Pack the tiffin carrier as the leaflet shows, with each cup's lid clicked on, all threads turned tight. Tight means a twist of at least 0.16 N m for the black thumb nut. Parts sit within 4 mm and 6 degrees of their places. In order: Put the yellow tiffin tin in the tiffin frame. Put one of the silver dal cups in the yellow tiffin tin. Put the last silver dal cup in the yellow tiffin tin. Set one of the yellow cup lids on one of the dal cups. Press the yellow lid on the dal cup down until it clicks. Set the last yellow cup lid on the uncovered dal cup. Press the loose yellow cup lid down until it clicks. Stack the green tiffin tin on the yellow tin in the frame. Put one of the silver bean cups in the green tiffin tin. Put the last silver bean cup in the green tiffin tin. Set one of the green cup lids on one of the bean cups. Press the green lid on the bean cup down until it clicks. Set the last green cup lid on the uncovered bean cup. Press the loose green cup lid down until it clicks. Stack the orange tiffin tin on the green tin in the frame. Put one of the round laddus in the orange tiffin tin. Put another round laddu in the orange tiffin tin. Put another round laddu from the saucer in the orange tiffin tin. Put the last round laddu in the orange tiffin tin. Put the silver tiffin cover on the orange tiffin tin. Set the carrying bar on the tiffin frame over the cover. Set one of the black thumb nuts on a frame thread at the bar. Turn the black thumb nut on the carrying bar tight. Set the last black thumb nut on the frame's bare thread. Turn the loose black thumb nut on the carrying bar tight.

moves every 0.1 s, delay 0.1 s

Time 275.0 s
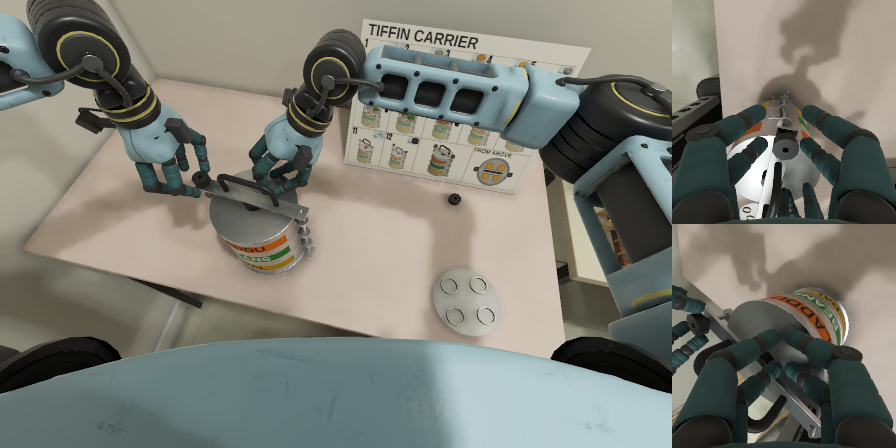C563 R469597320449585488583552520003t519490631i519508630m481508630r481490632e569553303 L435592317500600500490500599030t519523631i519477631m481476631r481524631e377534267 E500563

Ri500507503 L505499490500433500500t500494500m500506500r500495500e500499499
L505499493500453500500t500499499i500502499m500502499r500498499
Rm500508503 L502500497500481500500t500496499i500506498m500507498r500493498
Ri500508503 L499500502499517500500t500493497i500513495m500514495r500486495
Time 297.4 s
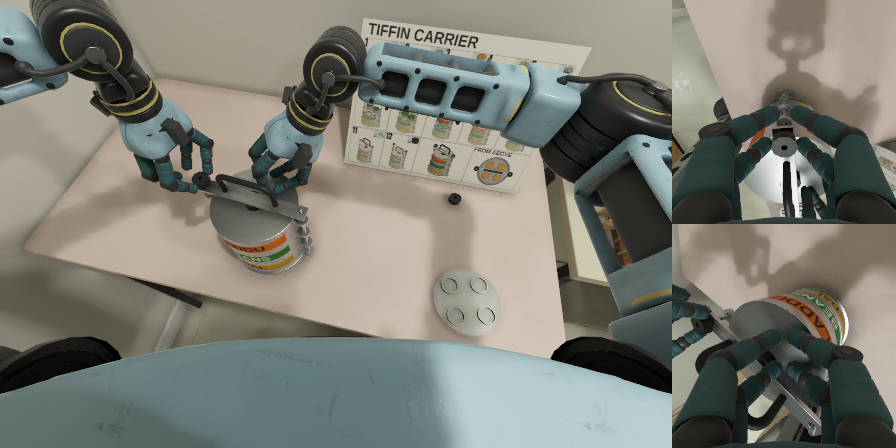C563 R469597320449585488583552520004t519490631i519510631m481510631r481490632e569553303 L436592320500600499559500581013t519515631i519486630m481481632r481520632e379534270 E500563

L511500506501574500500t500504500i500495501m500503499r500496499
L509500503500557500500t500509500i500491501m500496499r500502499
Rm500511503 Li500492500m500495499r500503498
L500500499500498500500m500495499r500503498
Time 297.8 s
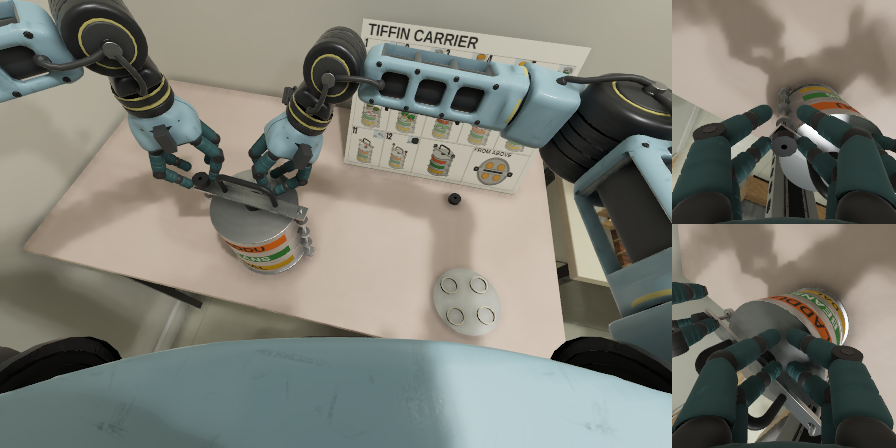C563 R469596320449585488583552520004t519490631i519510631m481510631r481490632e569553303 L439592322500600500596500529025t519521631i519480631m481479632r481521632e380534272 E500563

L495500497501467500500r500503499
L492500495501444500500r500502500e495500492
L492499493500432500500e495498491
L493499491500428500500e495499491
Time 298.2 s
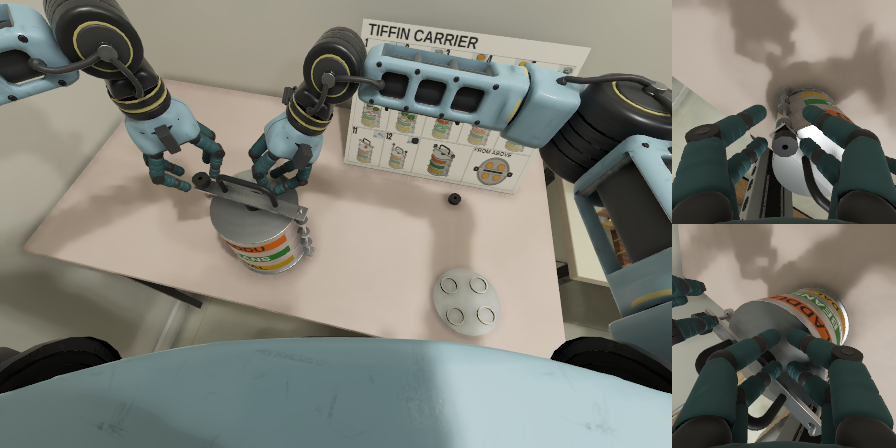C563 R469597320449585488583552520004t519490631i519510631m481510631r481490632e569553303 L437592321500600500574500568033t519525631i519476631m481475631r481524631e379534271 E500563

Rm500511502 L495499489500426500500e495501491
L497500488500426500500e496500492
Ri500507502 L499500488500426500500t500497500i500502500m500502500r500498500
Rm500510503 L502500488499426500500t500495500i500505500m500505500r500496500
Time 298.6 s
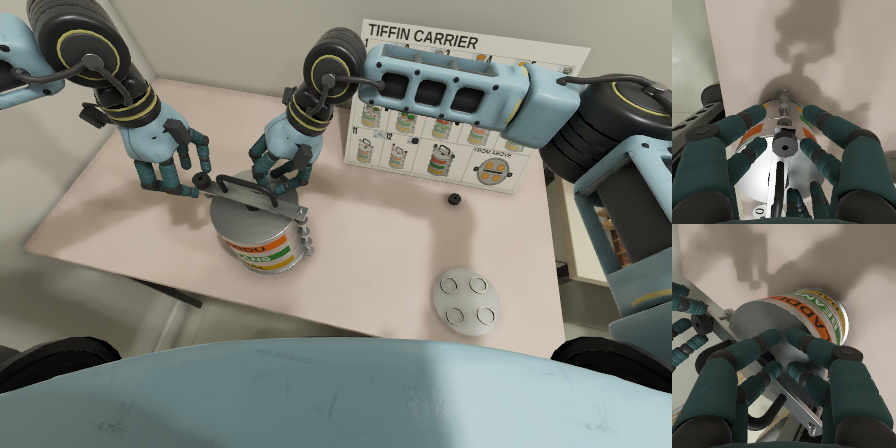C563 R469597320449585488583552520004t519490631i519510631m481511630r481490632e569553303 L435592317500600501500499600032t519524631i519476631m481475631r481524631e377534267 E500563

L505500488499427500500t500495500
L505500491499442500500t500495500i500504500m500505500r500496500
Ri500507503 L504500495500464500500t500496500i500504500m500505500r500501500
L501499500500500500500t500499500i500501500m500502500r500499500
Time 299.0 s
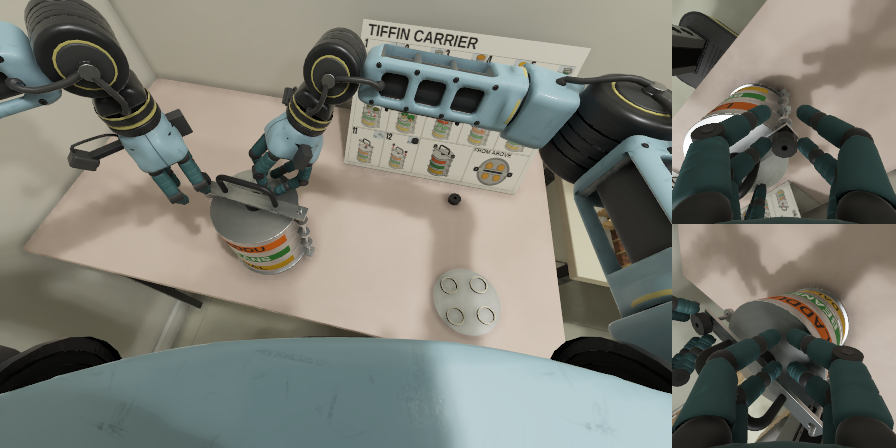C563 R469597320449585488583552520004t519490631i519510631m481511630r481490632e569553303 L436592314500600500437500577021t519518631i519481631m481480631r481521631e377535267 E500563

Rm500509504 L498499504500533500500t500496498i500506498m500507498r500493498e501498501
L496499508500558500500t500492497i500512496m500514495r500486496e502499503
L497500510500569500500t500489495i500517493m500519492r500480493e503499505
L499500511500573500500r500481493e504499507
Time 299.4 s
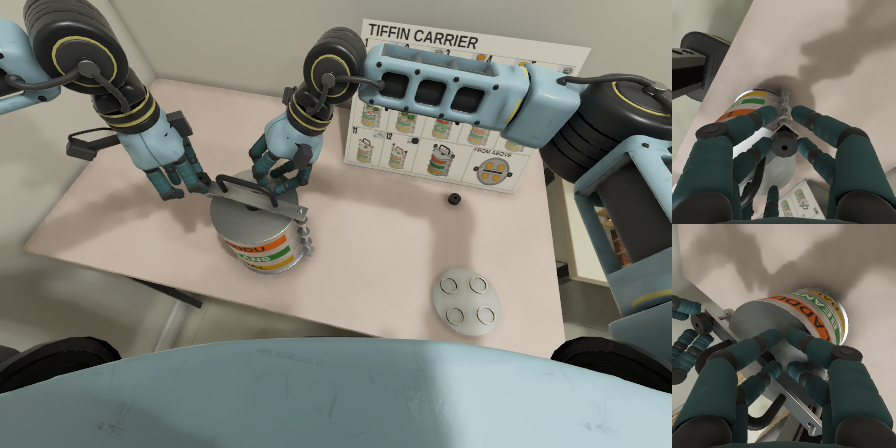C563 R469597320449585488583552520004t519490631i519510631m481510631r481490632e569553303 L435592316500600500480500598003t519510628i519491628m481481631r481520631e377534267 E500563

L502499511500574500500t500496498e505499509
Ri500508502 L504499511500575500500t500499500i500502499m500517493r500483493e506498510
L507499510501575500500t500506503i500493503m500507498r500493498e507498511
L509499508501575500500t500508503i500489504m500503499r500497499e507498511
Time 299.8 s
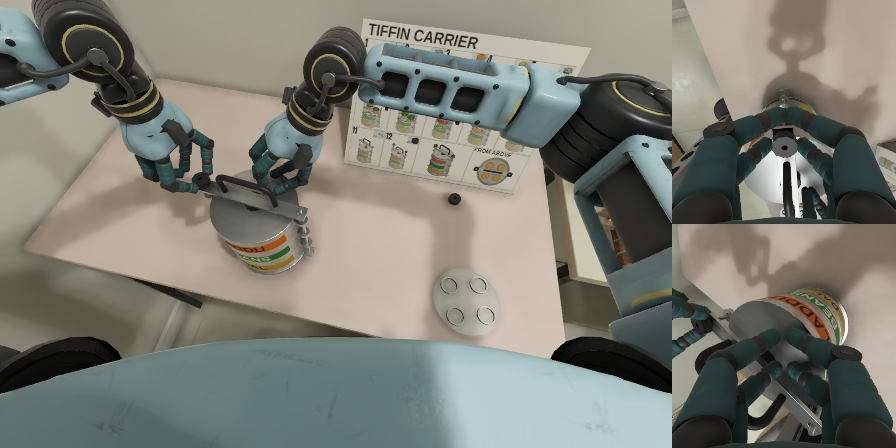C563 R469596320449585487583552520004t519490631i519510631m481510631r481490632e569553303 L436592320500600499559501581000t519509628i519494626m481482631r481520631e379534270 E500563

L511499506501574500500m500503499
L509499503500557500500t500505501i500493502m500502499r500498499
Lt500506501i500493502m500499500r500501500
Rm500509504 L500499499500498500500t500508501i500491501m500496500r500503500
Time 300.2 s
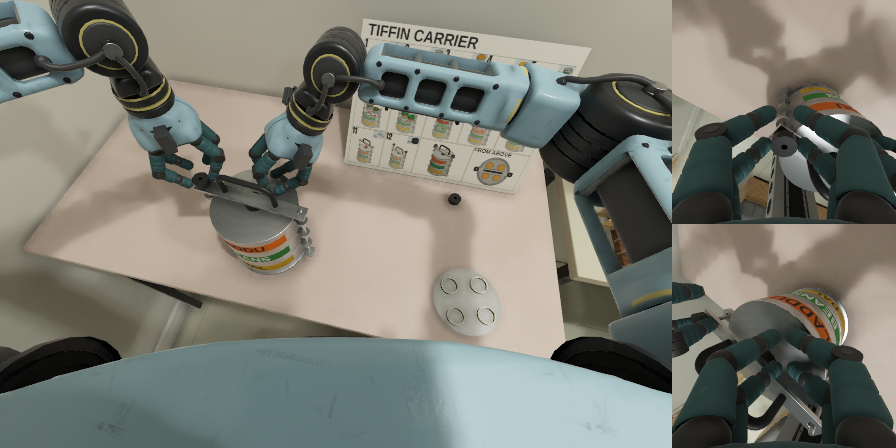C563 R469597320449585487583552520004t519490631i519510631m481510631r481490632e569553303 L439592322500600500597500526017t519518630i519484630m481480631r481521631e380534273 E500563

L495500497500466500500t500507501i500492501m500496500r500503500
L492500495500444500500m500496500
L491500493500432500500m500498500e494499490
L493500491500428500500
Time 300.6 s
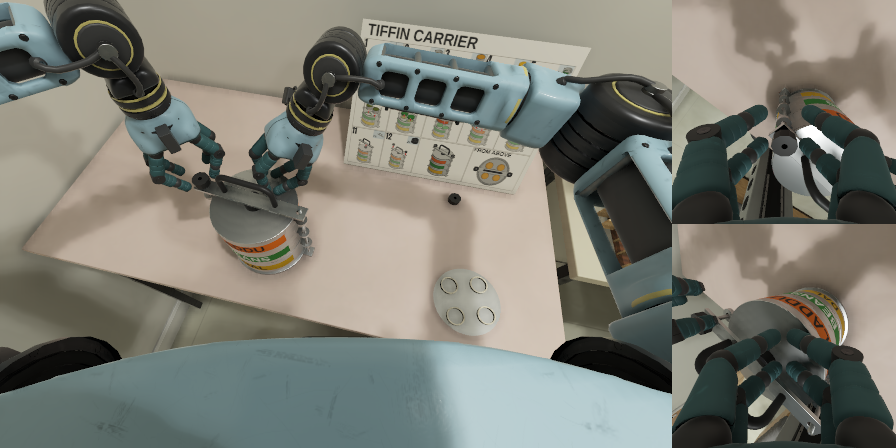C563 R469597320449585487583552520004t519490631i519510631m481510632r481490632e569553303 L437592321500600500574500568031t519524631i519477631m481475631r481524631e379534271 E500563

Rm500510503 L494499489500426500500
L497500488500426500500
L499499488500426500500t500497500i500502500m500502500r500498500
L502500488500426501500t500495500i500504500m500505500r500496500e497498495
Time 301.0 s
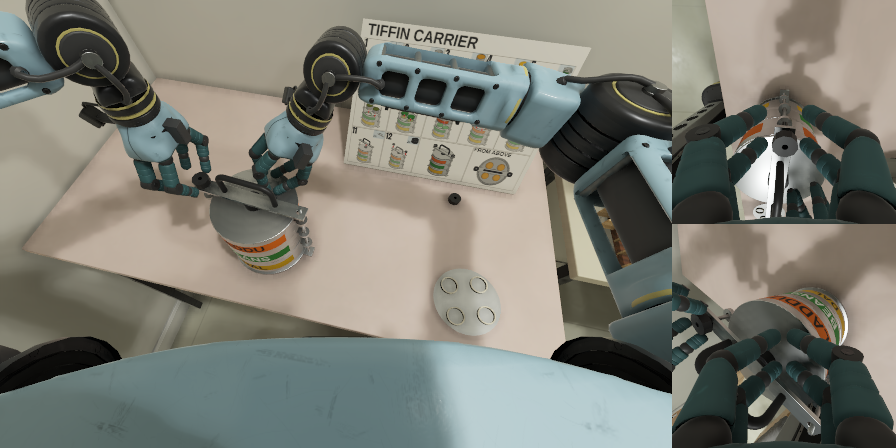C563 R469596320449585487583552520005t519490631i519510631m481510632r481490632e569553303 L435592317500600500500500600031t519524631i519476631m481476631r481524631e377534267 E500563

L504500488500427500500t500495500r500496500e500496497
L505500491500442500500t500495500i500504500m500505500r500496500e500497499
L504500494500464500500t500496500i500504500m500505500r500501500
L500500499499500500500t500499500i500500501m500501500r500499500
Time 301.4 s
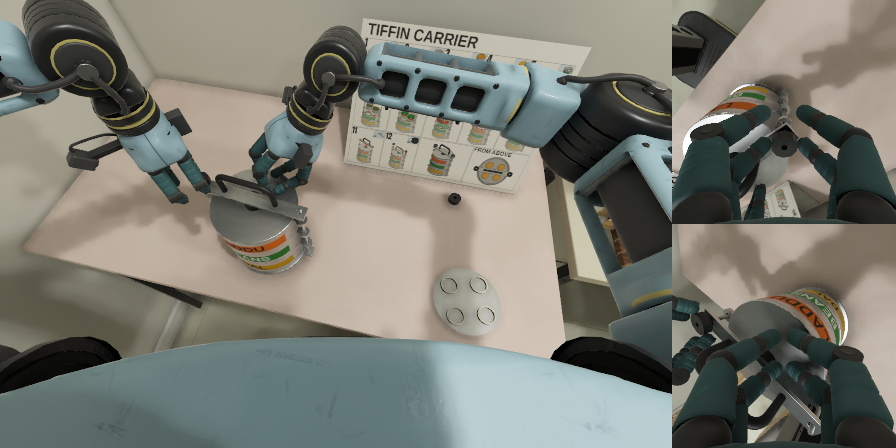C563 R469596320449585488583552520005t519490631i519510631m481510631r481490632e569553303 L436592314500600501437500577020t519518631i519481631m481480631r481521631e377534266 E500563

L497500504499533500500t500497499i500505499m500507498r500493499
Rm500510502 L496499509499558500500t500493497i500511496m500513495r500486496
L497499511500569500500t500489495i500518492m500520492r500480492e503499505
L499500511500573500500e504498507
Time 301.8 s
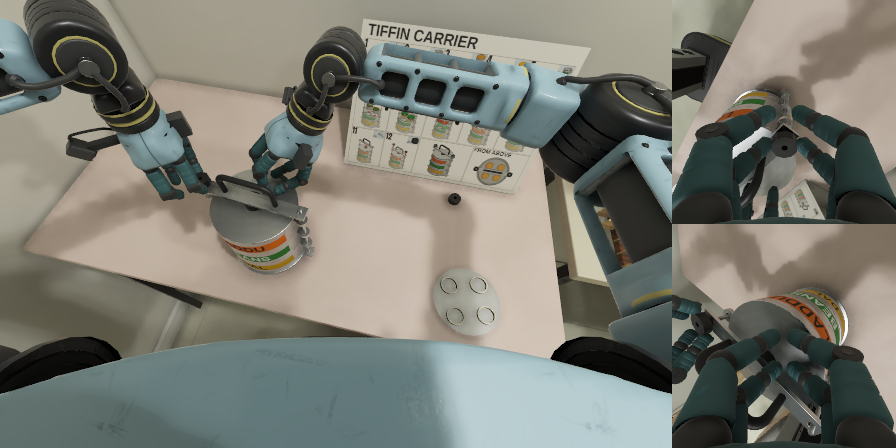C563 R469597320449585488583552520005t519490631i519510631m481510631r481490632e569553303 L435592316500600499480501598004t519511628i519491628m481481631r481520631e377534267 E500563

Ri500507503 L502499511501574500500i500508496e505497508
L505499511501575500500t500499500i500502500m500518493r500483494
Ri500506503 L508499510500575500500t500505502i500493503m500508497r500493498
L510499508500575500500t500508503i500489504m500504499r500497499
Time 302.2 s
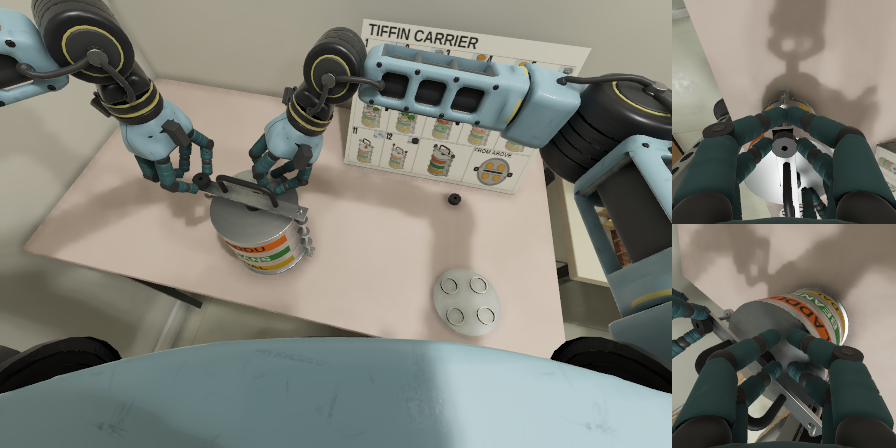C563 R469597320449585488583552520004t519490631i519510631m481510631r481490632e569553303 L436592320500600500550500587000t519508627i519495626m481481631r481520631e378534269 E500563

Rm500509503 L511499506500574500500t500506502i500491503r500496498
L510499503500558500500t500498500i500501500m500512496r500488496e505498508
L507499501500535500500t500491497i500512495m500520492r500480493
hold
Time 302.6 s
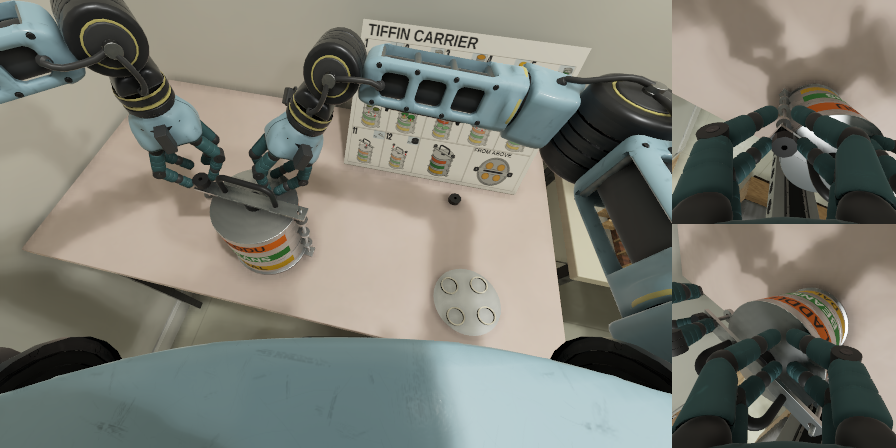C563 R469597320449585488583552520004t519490631i519510631m481510631r481490632e569553303 L439592322499600500597501526004t519511629i519490628m481481631r481520631e381534273 E500563

L502499498500505499500i500508496
Ri500508503m500509504 L501499498t500508504i500489505m500503500r500496501
Li500489505m500504500
Lt500507503r500495500
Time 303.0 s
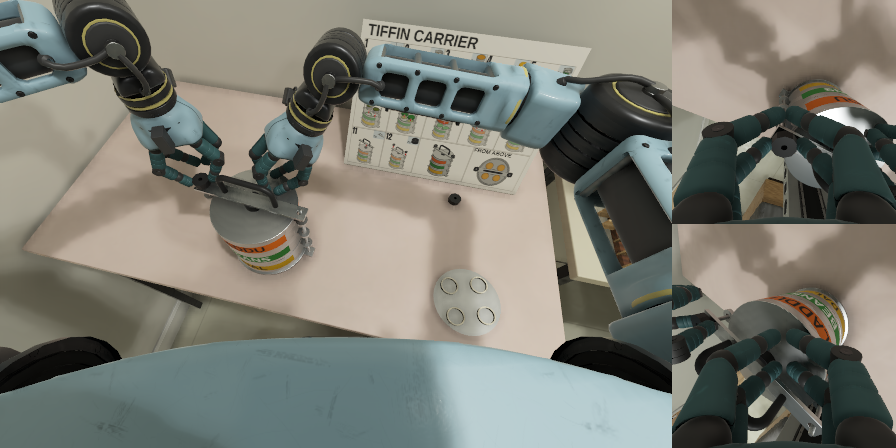C563 R469597320449585488583552520004t519490631i519510631m481510631r481490632e569553303 L439592322500600500598500521008t519513630i519489629m481480632r481520632e381534273 E500563

Ri500508502 Lt500511501i500487502m500497500r500502500
L500500498500498500500m500496499r500503499
Rm500510503 L499500497500491500500m500496499r500504499
L496500497501472500500r500503499
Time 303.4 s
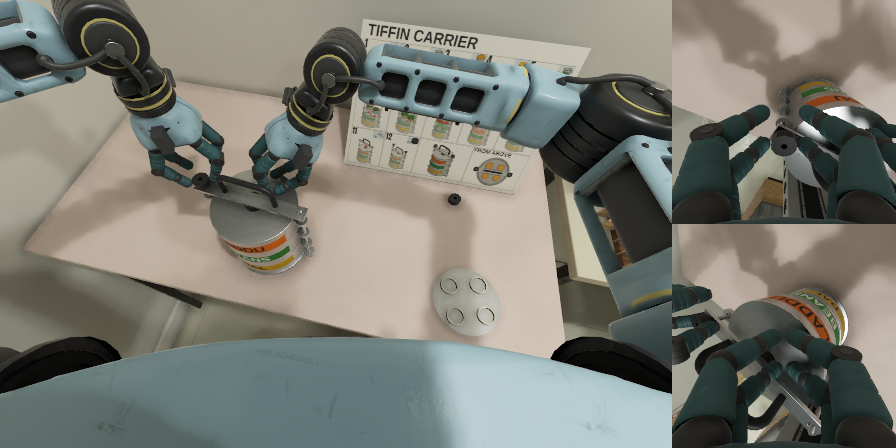C563 R469597320449585488583552520004t519490631i519510631m481510631r481490632e569553303 L439592322500600500597500523030t519523632i519477631m481477631r481523632e380534273 E500563

L493500496500452500500
L492500494500436500500
L492499492500429500500e495500491
L493499490500427501500e495499491
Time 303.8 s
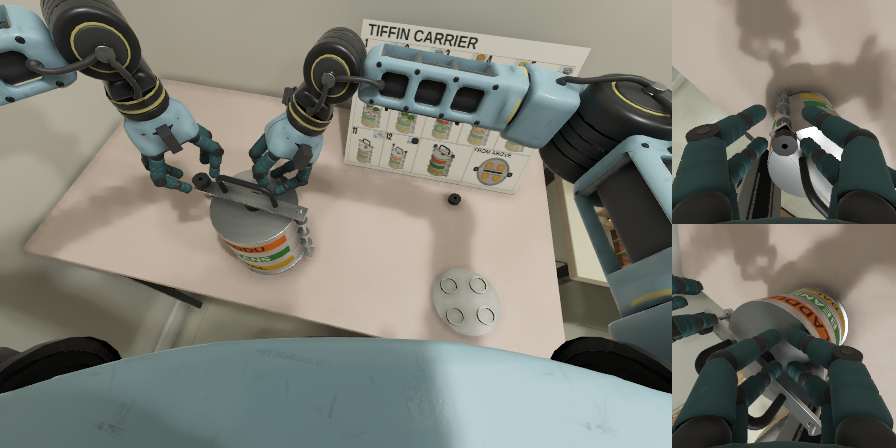C563 R469597320449585487583552520004t519490631i519510631m481510631r481490632e569553303 L436592320500600500566500575032t519524632i519476631m481476631r481525631e379535270 E500563

L496499488500427501500e495498491
L498500487499426500500e496499492
L501500488500426500500t500494500i500505500m500505500r500495500e497499494
L503500488500426500500e499500497
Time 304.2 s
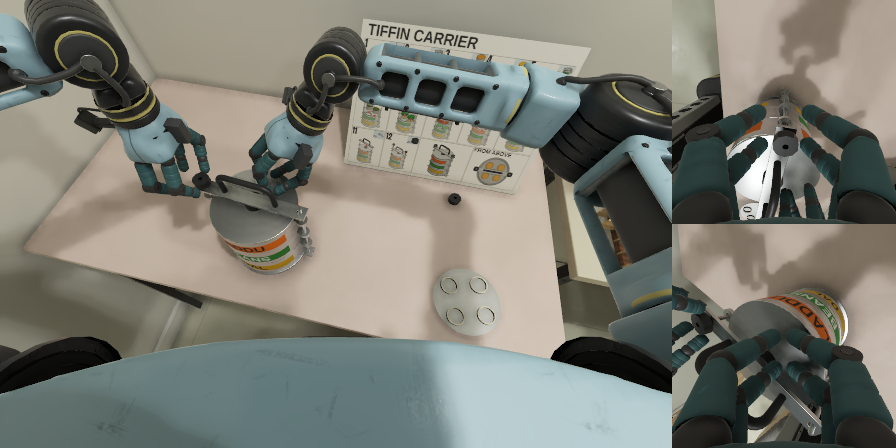C563 R469597320449585488583552520004t519490631i519510631m481510631r481490632e569553303 L435592317500600500489500599030t519523632i519476631m481476631r481524631e377534267 E500563

L505500490500433500500t500494500i500505500m500505500r500495500e500499499
L504500493500453500500t500496500i500505500m500505500r500499500
L502500497499481500500t500497499i500504499m500504499r500495499
L499500502499517500500t500494497i500510496m500511496r500489496
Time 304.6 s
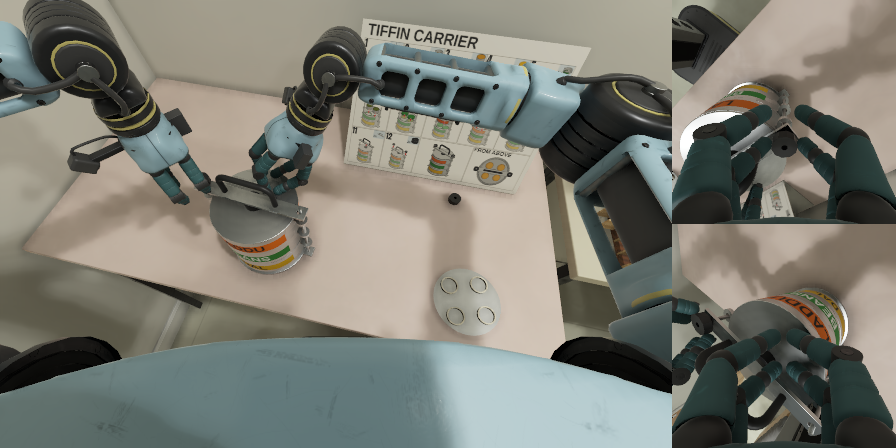C563 R469596320449585488583552520004t519490631i519510631m481510631r481490632e569553303 L436592314500600500436500577018t519516631i519482631m481480631r481521631e377534266 E500563

L497499506499546500500t500490495i500515493m500517493r500482493
L497499509500564500500t500490495i500515493m500519492r500481492
L498499511500572500500t500494498i500510496e502500505
L501499511500574500500t500498500i500503499m500517493r500482493e504496507
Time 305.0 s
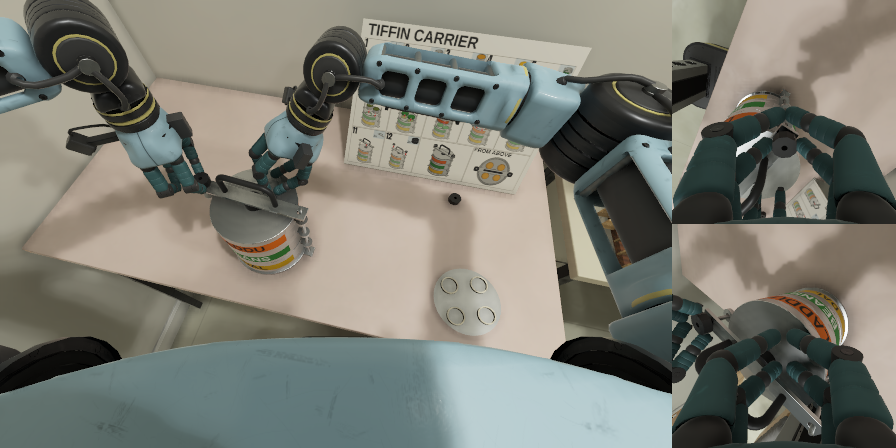C563 R469596320449585487583552520004t519490631i519510631m481510631r481490632e569553303 L435592317500600499490501599000t519508627i519495626m481482631r481519631e377534267 E500563

L503499511500575500500t500505502i500493503m500507498r500492498
L506499510501575500500t500508503i500487505m500500501r500499500
L508499509501575500500t500508503i500490504m500503500r500496500
L511499506500575500500i500494503m500504500r500494500
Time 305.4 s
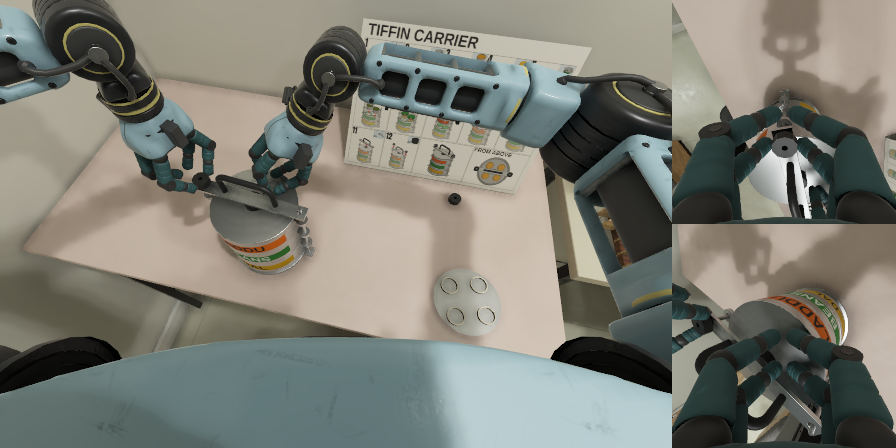C563 R469596320449585487583552520004t519490631i519510631m481510631r481490632e569553303 L436592320500600500567500574013t519514630i519486630m481481631r481521631e379534270 E500563

L511499504500567500500t500510501i500490502m500495500r500502500
L507500502500545500500i500491501m500494500e504498506
L503500500500517499500m500494499r500503499
L497500498500481500500m500497499
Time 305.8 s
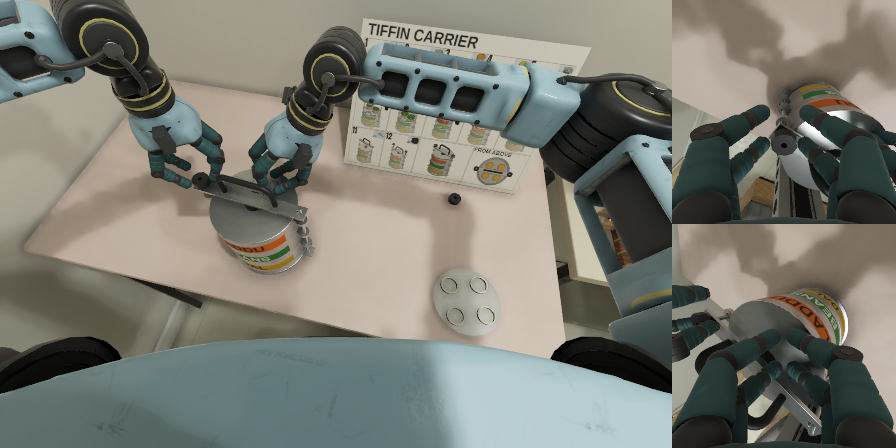C563 R469596320449585488583552520004t519490631i519510631m481510631r481490632e569553303 L439592322500600500597501526031t519524631i519477631m481476632r481523631e380533273 E500563

L493499497500454500500
L491500494500437500500m500501500
L492500492501430500500m500501500e494500490
L494500490500427500500e494499490
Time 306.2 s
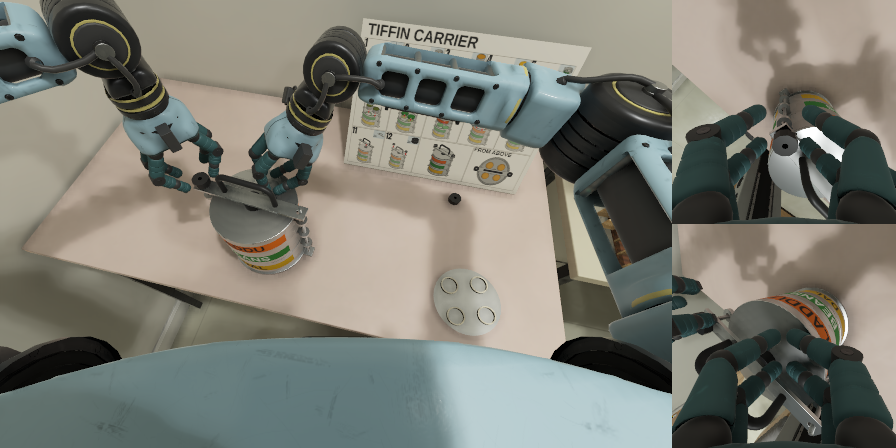C563 R469596320449585488583552520004t519490631i519510631m481510631r481490632e569553303 L436592320500600500566500575033t519524631i519476631m481475631r481524631e379534270 E500563

L496499488500426500500e495497490
L499499488500426500500
L501500488500426500500t500495500i500505500m500505500r500495500
L503500488500426500500
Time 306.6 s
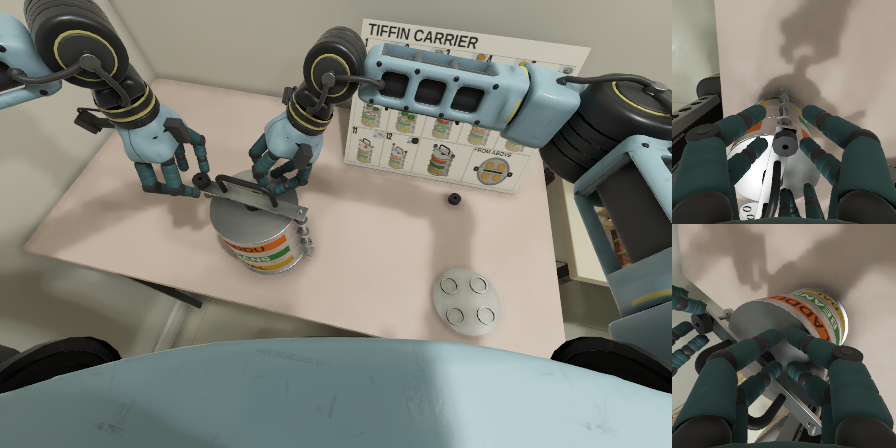C563 R469596320449585488583552520004t519490631i519510631m481510631r481490632e569553303 L435592317500600500489500599031t519523631i519476631m481476631r481523631e377534267 E500563

L505500490499433500500t500495500i500505500m500505500r500495500
L504499492499453500500t500495500i500505500m500505500r500499500
L502499497499481500500t500499499i500503499m500502499r500497499
L499500502500517500500t500496498i500507497m500507497r500491497
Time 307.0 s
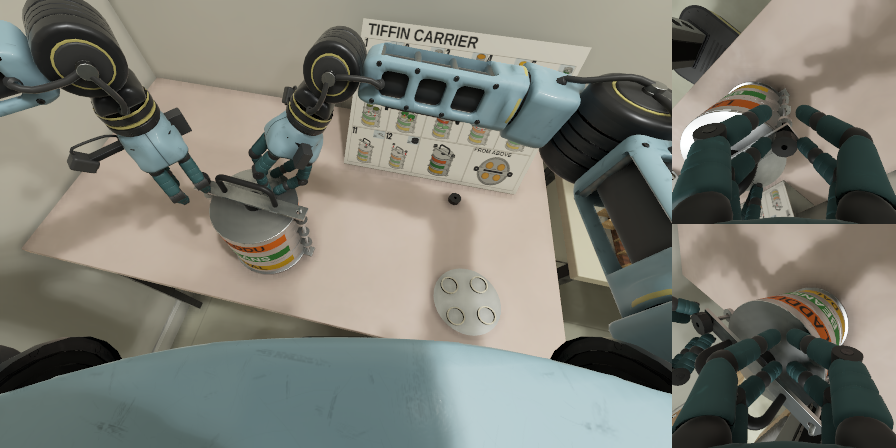C563 R469596320449585488583552520004t519490631i519510631m481510631r481490632e569553303 L436591314500600500436500577019t519517631i519482631m481480631r481522632e377534266 E500563

L497500506500546500500t500493497i500513495m500514495r500484494e501498502
L497500509500564500500t500490496i500517493m500519493r500479492
Rm500510502 L498499511500572500500i500513495m500518493
L501499511500574500500i500507497
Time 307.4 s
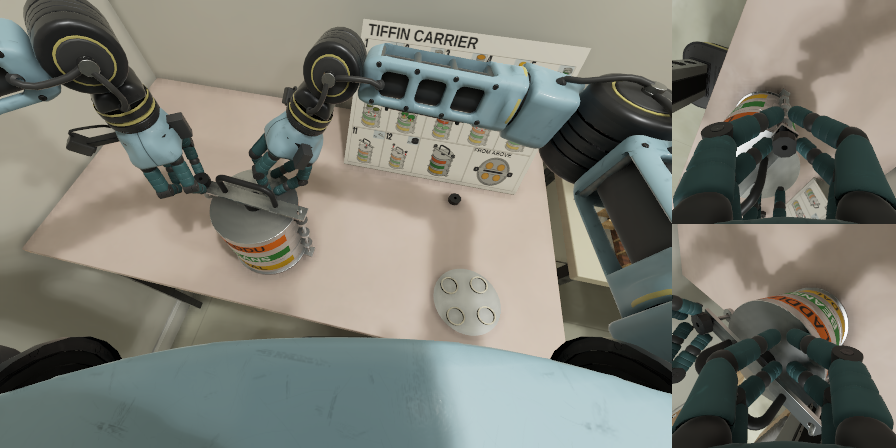C563 R469597320449585488583552520004t519490631i519510631m481510631r481490632e569553303 L435592317500600500489500599000t519509627i519496626m481482630r481519631e377534267 E500563

L503499511500575500500t500499500i500502499m500517494r500482493
Rm500510503 L507499510501575500500t500505502i500492503m500507498r500492497e506498510
L510500508501575500500t500508503i500488504m500502499r500496499e507498511
L511499507501575500500t500506503i500490504m500503499r500495499e506498510
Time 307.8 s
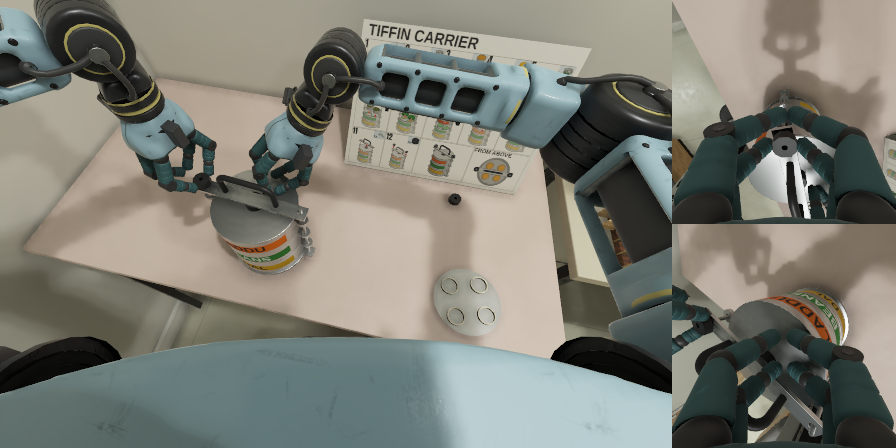C563 R469597320449585488583552520004t519490631i519510631m481510630r481490632e569553303 L437592320500600500566500575006t519513629i519491628m481481631r481521631e379534270 E500563

L510500505500568500500t500498500i500502500m500512496r500487496e506499510
Rm500509504 L507500503500548500500t500491497i500512495m500519493r500480493e505498507
hold
hold
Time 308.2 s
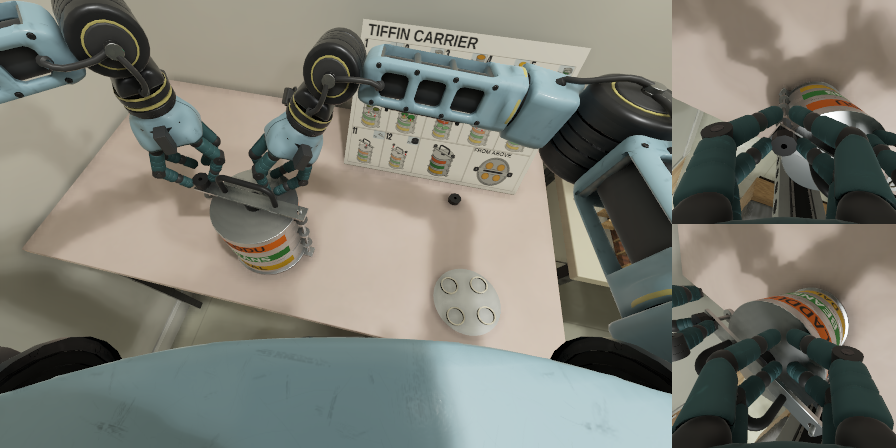C563 R469597320449585488583552520004t519490631i519510631m481510631r481490632e569553303 L439592322500600500597500524000t519509628i519495626m481481631r481519631e380533273 E500563

Lt500499499i500502499m500517493r500482493
Lt500506502i500493503m500507498r500492498
Lt500508503i500489504m500503499r500496499
L500500500500499500500t500508502i500489504m500502499r500497499
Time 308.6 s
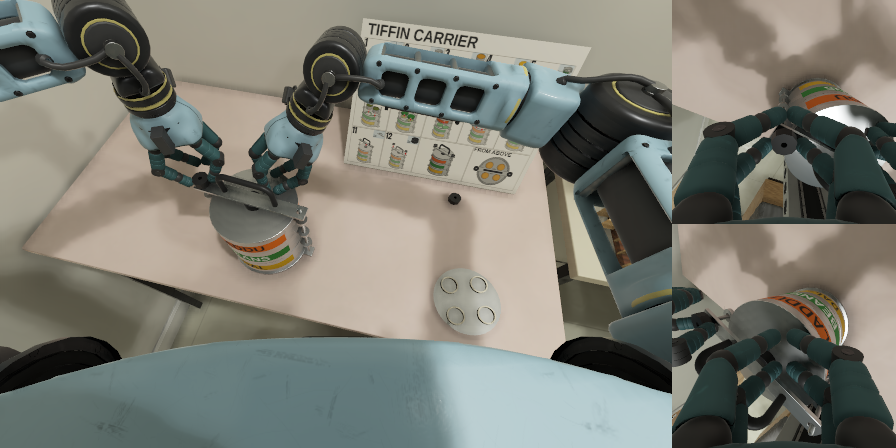C563 R469596320449585488583552520004t519490631i519510631m481510631r481490632e569553303 L439592322500600500598500521002t519512629i519493627m481481631r481520631e381533273 E500563

R500505499 L500501500500498500500t500508502i500489503m500499500r500500499
R500506499 L497502499500483500500t500508501i500489502m500496500r500503500
R500507499 L494501497500463500500t500507501i500491501m500496500r500504500
Ri500508503 L492501495500444500500m500496500r500504500
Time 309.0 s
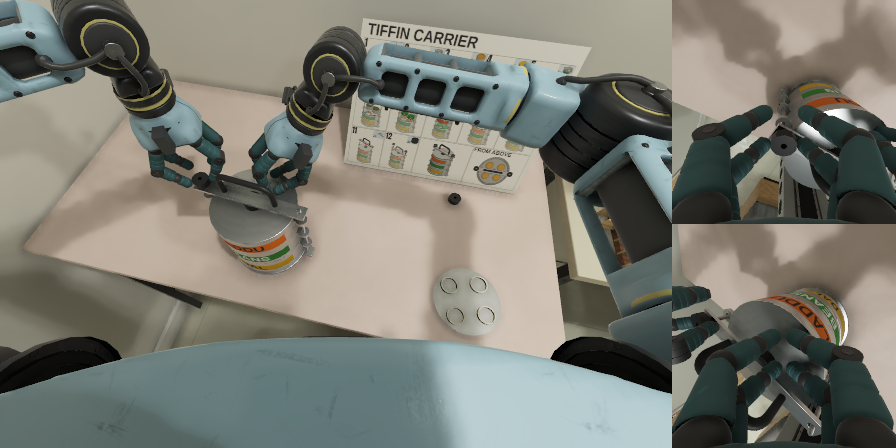C563 R469597320449585488583552520004t519490631i519509631m481509631r481490632e569553303 L438592322500600500593500536028t519523631i519479631m481477631r481522631e380533272 E500563

L491500493500434500500m500498500r500502500
R500506499m500511504 L492500492500431500500e495500491
Rm500512504 L494500490500429500500i500499500e495499491
L497500489500429500500e496498492
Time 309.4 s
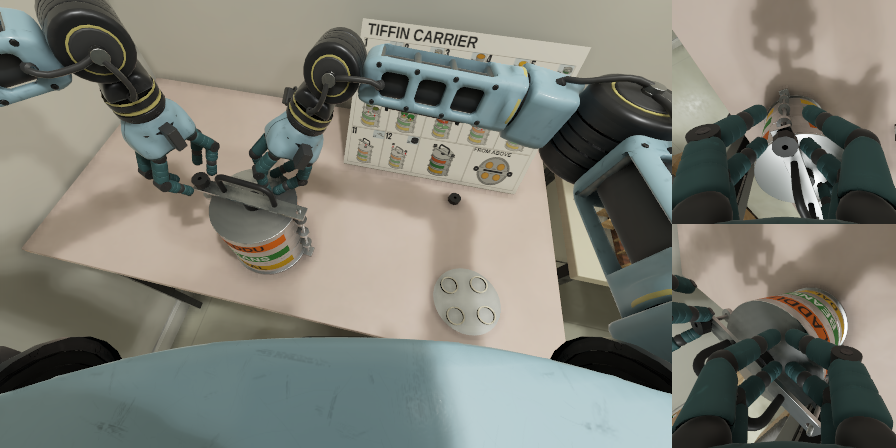C563 R469597320449585488583552520003t519490631i519509630m481508631r481490632e569553303 L436592319500600500543500590033t519525631i519476631m481475631r481525631e378534269 E500563

Ri500510504 L499499488500429500500t500497500i500502500m500502500r500498500
Rm500513504 L501500488500429500500t500495500i500510500m500510500r500490500
L503500489500430500500t500495500i500505500
Ri500511504 L503500491499444500500t500495500i500505500m500504500r500501500
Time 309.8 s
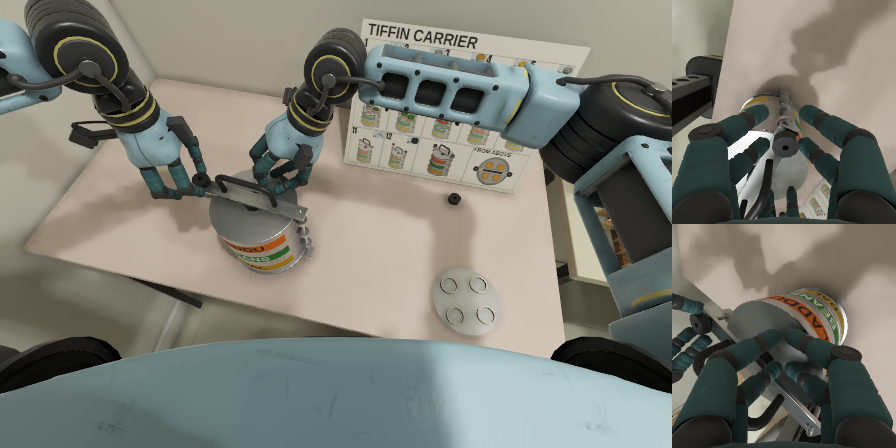C563 R469597320449585488583552520003t519490631i519509631m481508631r481490632e569553303 L436592316500600501466499594023t519520631i519481631m481481631r481521632e377534267 E500563

Rm500514504 L503500494499465500500t500495500i500504500m500499500r500502499
L502500497499483500500t500498499i500503499m500505498r500494498
Ri500512504 L501500499500492500500t500489495i500518492m500521492r500477492
Rm500515504 L500500500500496500500t500478488i500533480m500537479r500460479
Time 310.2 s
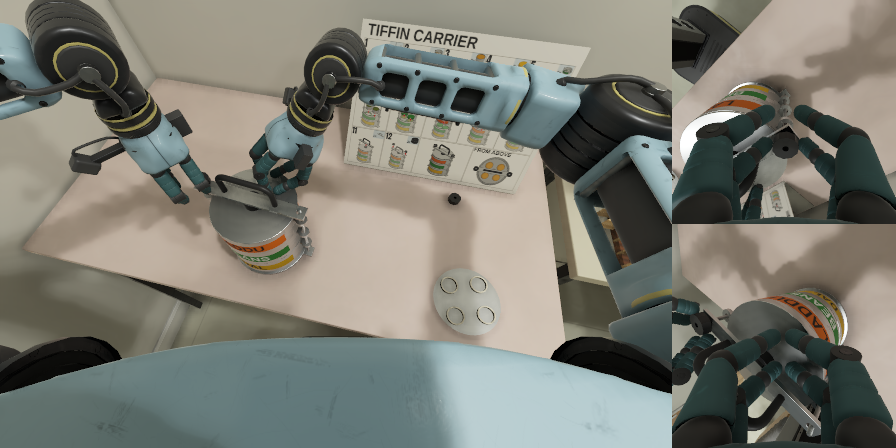C563 R469597320449585488583552520003t519490631i519509631m481509631r481490632e569553303 L436592314500600500438500579011t519515630i519487629m481482631r481521631e377535267 E500563

L500500499500497500500t500470481i500542466m500548463r500450463
L499499501500509500500t500479486i500530475m500546464r500452464
Ri500513504 L498499503500526500500t500486491i500521484m500541473r500459473
Rm500516504 L497499505500541500500t500492495i500513491m500534481r500465481e501496501
